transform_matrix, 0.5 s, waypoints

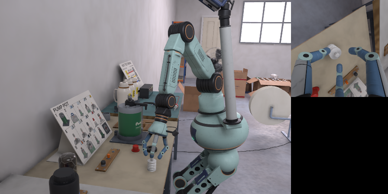R 294 402 74, 22 40 -89, 89 30 35, 55, tips 0 -35 146, 31 18 147, -31 18 147. Base. Camera 318 1403 582, 1 -97 -24, -100 -2 2
matrix: -0.408 0.886 0.220 0.294 0.866 0.300 0.400 0.402 0.288 0.353 -0.890 0.074; gripper: 0.055; thumb: 0.000 -0.035 0.146; index: 0.031 0.018 0.147; middle: -0.031 0.018 0.147
base: 0.000 0.000 0.000

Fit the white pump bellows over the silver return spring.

matrix: -0.408 0.886 0.221 0.294 0.866 0.299 0.401 0.401 0.289 0.355 -0.889 0.033; gripper: 0.054; thumb: 0.000 -0.035 0.147; index: 0.030 0.018 0.147; middle: -0.031 0.017 0.147
